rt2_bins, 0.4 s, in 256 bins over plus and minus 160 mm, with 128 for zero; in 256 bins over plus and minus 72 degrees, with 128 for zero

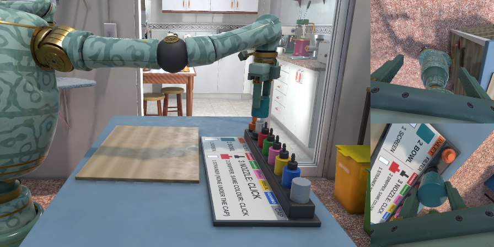R 293 -773 163, 2 1 -100, 94 -33 2, 50. L 438 130 233, 0 0 -100, 0 -100 0, 110. Base. Camera -680 -856 384, 91 30 -30, 32 -95 1

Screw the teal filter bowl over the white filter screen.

0 128 127 127 128 128 128 148 128 128 128 128 128 128 0 128 128 128
